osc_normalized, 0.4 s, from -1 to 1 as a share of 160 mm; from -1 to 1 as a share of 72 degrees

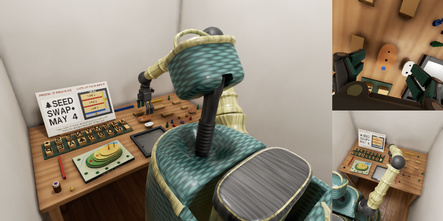R 775 -243 90, -1 0 -100, -100 1 1, 107. Base. Camera -219 348 740, 69 -54 -49, -59 -80 5

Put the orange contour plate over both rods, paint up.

[0.002, -0.010, -0.230, 0.000, 0.000, 0.007, -0.33, 0.000, 0.000, 0.000]
